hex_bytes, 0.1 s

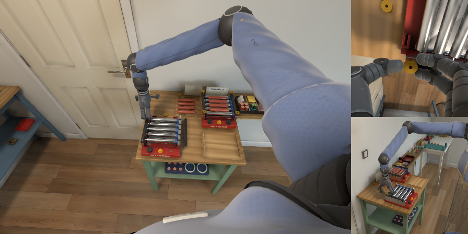R -174 770 646, 1 100 0, 4 0 -100, 21, tips 0 -23 159, 15 21 160, -15 21 160. Base. Head -19 51. Camera 869, 0 78 63, 100 0 0

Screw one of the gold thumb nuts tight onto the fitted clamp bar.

7F87FF7FC8027FD5A5DC7800800800800800800800800800800800800800800
